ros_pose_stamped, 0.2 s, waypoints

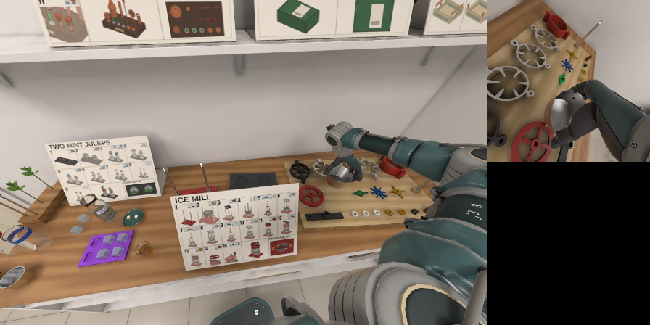R 385 -598 156, -3 14 -99, -45 -89 -12, 96, tips 16 -14 122, 21 105 125, 4 94 126, -12 92 121, -28 106 100. Base. Head -23 46. Camera 126 -39 706, 64 -27 -72, -39 -92 0
pose: {position: {x: 0.3850, y: -0.5976, z: 0.1565}, orientation: {x: -0.971, y: 0.228, z: 0.030, w: 0.067}}
gripper: {position: 0.0960}
thumb: {thumb_x: 0.0164, thumb_y: -0.0140, thumb_z: 0.1224}
index: {index_x: 0.0208, index_y: 0.1045, index_z: 0.1245}
middle: {middle_x: 0.0039, middle_y: 0.0942, middle_z: 0.1259}
ring: {ring_x: -0.0123, ring_y: 0.0919, ring_z: 0.1215}
little: {little_x: -0.0279, little_y: 0.1060, little_z: 0.1004}
base: {forward: 0.0000, left: 0.0000, turn_left: 0.000}
head: {pan: -0.399, tilt: 0.801}

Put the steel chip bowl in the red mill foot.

pose: {position: {x: 0.4065, y: -0.5589, z: 0.1818}, orientation: {x: -0.987, y: 0.144, z: 0.036, w: 0.064}}
gripper: {position: 0.0830}
thumb: {thumb_x: 0.0165, thumb_y: 0.0195, thumb_z: 0.1273}
index: {index_x: 0.0195, index_y: 0.0904, index_z: 0.1276}
middle: {middle_x: 0.0046, middle_y: 0.0832, middle_z: 0.1249}
ring: {ring_x: -0.0123, ring_y: 0.0917, ring_z: 0.1215}
little: {little_x: -0.0278, little_y: 0.1060, little_z: 0.1004}
base: {forward: 0.0000, left: -0.0001, turn_left: 0.000}
head: {pan: -0.396, tilt: 0.801}
